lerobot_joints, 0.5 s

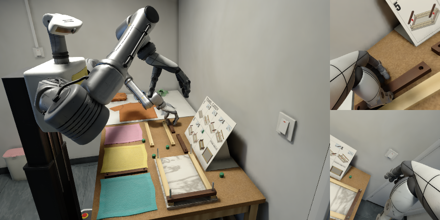R joints 73 78 -28 118 -96 100 -126, 499 -258 515, 0 0 -100, 100 0 0, 104, tips 9 -10 133, 25 112 135, 7 113 135, -11 113 131. L joints 25 78 -68 103 15 -34 85, 555 487 27, 0 0 -100, -99 -15 0, 31, tips 15 -27 134, 25 -74 135, 6 -74 135, -11 -75 131. Torso joints 786. Base. Camera 465 -1010 771, 3 92 -39, 100 -4 -2
{"right_j1.pos": 73.1, "right_j2.pos": 78.3, "right_j3.pos": -27.9, "right_j4.pos": 117.9, "right_j5.pos": -96.2, "right_j6.pos": 100.4, "right_j7.pos": -126.4, "right_grip.pos": 100, "right_thumb_x.pos": 8.8, "right_thumb_y.pos": -9.9, "right_thumb_z.pos": 133.1, "right_index_x.pos": 24.9, "right_index_y.pos": 112.2, "right_index_z.pos": 134.9, "right_middle_x.pos": 6.5, "right_middle_y.pos": 112.7, "right_middle_z.pos": 135.3, "right_ring_x.pos": -11.4, "right_ring_y.pos": 113.1, "right_ring_z.pos": 131.4, "left_j1.pos": 24.6, "left_j2.pos": 78.2, "left_j3.pos": -67.9, "left_j4.pos": 103.2, "left_j5.pos": 15.3, "left_j6.pos": -34.3, "left_j7.pos": 85.1, "left_grip.pos": 30, "left_thumb_x.pos": 14.7, "left_thumb_y.pos": -27.0, "left_thumb_z.pos": 133.8, "left_index_x.pos": 24.7, "left_index_y.pos": -73.8, "left_index_z.pos": 135.2, "left_middle_x.pos": 6.2, "left_middle_y.pos": -74.0, "left_middle_z.pos": 135.3, "left_ring_x.pos": -11.3, "left_ring_y.pos": -75.1, "left_ring_z.pos": 131.4, "t1.pos": 785.7, "forward.pos": 0.0, "left.pos": 0.0, "turn_left.pos": 0.0}

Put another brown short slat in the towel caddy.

{"right_j1.pos": 73.1, "right_j2.pos": 78.3, "right_j3.pos": -27.9, "right_j4.pos": 118.0, "right_j5.pos": -96.2, "right_j6.pos": 100.4, "right_j7.pos": -126.3, "right_grip.pos": 100, "right_thumb_x.pos": 8.8, "right_thumb_y.pos": -9.9, "right_thumb_z.pos": 133.1, "right_index_x.pos": 24.9, "right_index_y.pos": 112.2, "right_index_z.pos": 134.9, "right_middle_x.pos": 6.5, "right_middle_y.pos": 112.7, "right_middle_z.pos": 135.4, "right_ring_x.pos": -11.4, "right_ring_y.pos": 113.0, "right_ring_z.pos": 131.4, "left_j1.pos": 25.2, "left_j2.pos": 77.4, "left_j3.pos": -68.1, "left_j4.pos": 101.9, "left_j5.pos": 15.8, "left_j6.pos": -34.0, "left_j7.pos": 84.4, "left_grip.pos": 29, "left_thumb_x.pos": 14.7, "left_thumb_y.pos": -27.0, "left_thumb_z.pos": 134.8, "left_index_x.pos": 24.7, "left_index_y.pos": -74.1, "left_index_z.pos": 135.2, "left_middle_x.pos": 6.2, "left_middle_y.pos": -74.0, "left_middle_z.pos": 135.3, "left_ring_x.pos": -11.3, "left_ring_y.pos": -75.7, "left_ring_z.pos": 131.2, "t1.pos": 785.7, "forward.pos": 0.0, "left.pos": 0.0, "turn_left.pos": 0.0}
